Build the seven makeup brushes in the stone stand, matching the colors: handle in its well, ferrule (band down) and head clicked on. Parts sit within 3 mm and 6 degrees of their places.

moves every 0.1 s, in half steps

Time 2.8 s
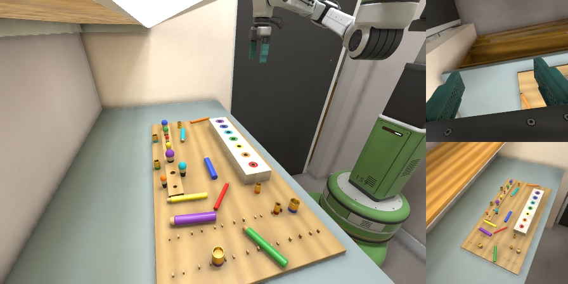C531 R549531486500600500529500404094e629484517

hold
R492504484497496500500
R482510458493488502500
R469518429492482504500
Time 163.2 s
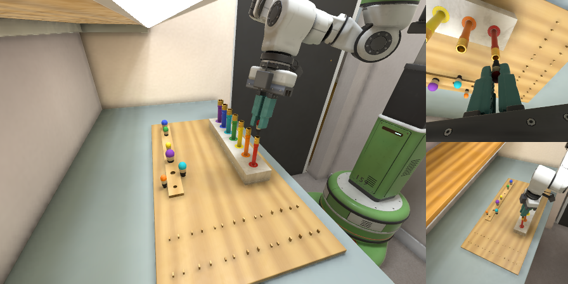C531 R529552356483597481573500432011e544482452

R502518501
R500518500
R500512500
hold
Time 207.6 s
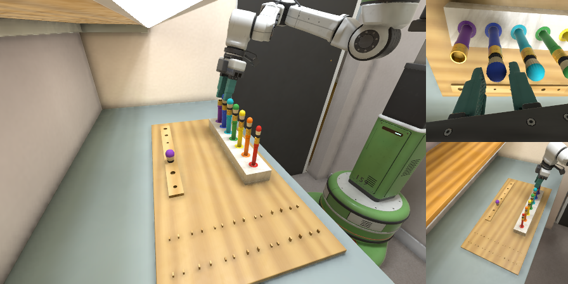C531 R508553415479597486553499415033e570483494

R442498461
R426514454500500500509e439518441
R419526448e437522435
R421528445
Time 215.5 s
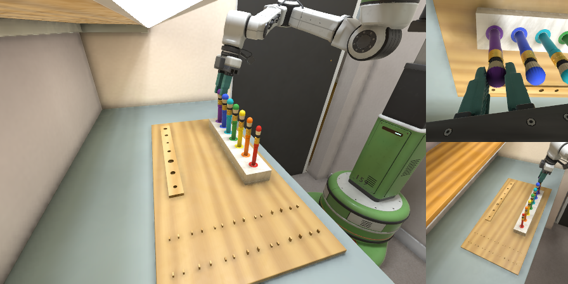C531 R507553429478597487553500415025e577484500

hold
hold
R501506498
R500512500500500500511
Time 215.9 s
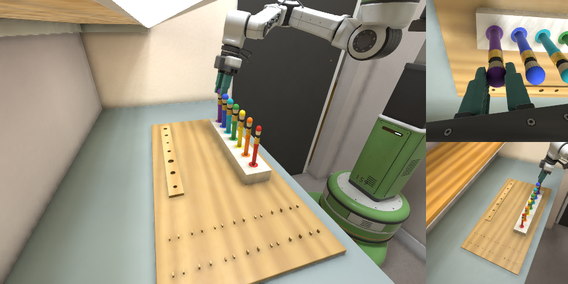C531 R507554429479597487553500415025e577484499

hold
hold
hold
hold
hold
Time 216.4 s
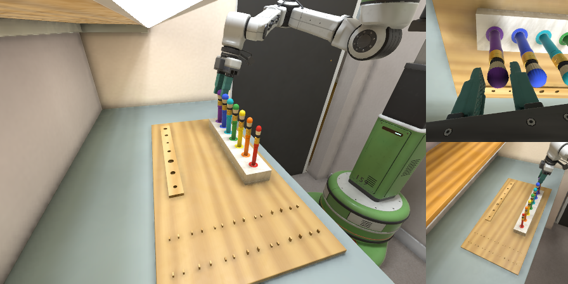C531 R507554429479597487553500415036e577485500

R508484503
R516464512
R524450524
R529446534500500500534
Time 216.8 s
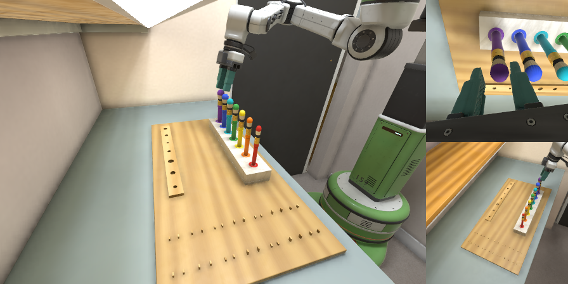C531 R510548431478597487553500415036e581481502

R529448538e549468519
R524454537
R519464531
R514476524
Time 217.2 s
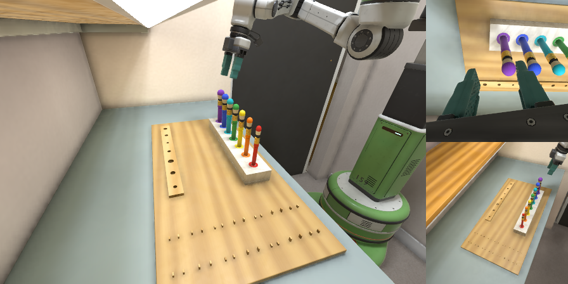C531 R515538439478597487553500415054e590476505

R507488513
hold
hold
hold
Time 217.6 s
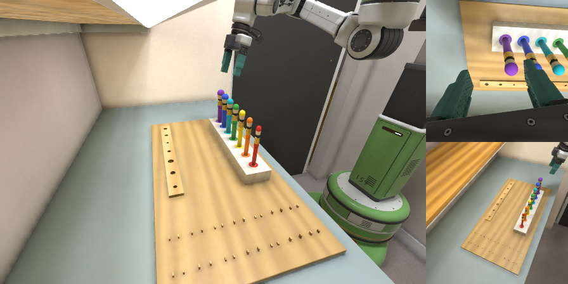C531 R516537441479597487553500415070e592476506

hold
hold
hold
hold
